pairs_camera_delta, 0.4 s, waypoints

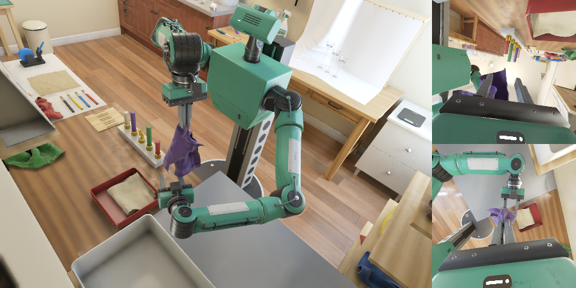R -89 -60 759, -7 81 58, -84 27 -47, 4. L -159 118 931, -31 -51 80, -95 10 -31, 50. Base. Camera 1727, 14 -73 -67

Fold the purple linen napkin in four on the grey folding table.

R: position x=+0 y=+0 z=+0 grip=+2 | L: position x=-6 y=-9 z=+17 rotation rx=+0.0 ry=+0.0 rz=+0.0 | base forward=+0 left=+0 turn_left=+0.0
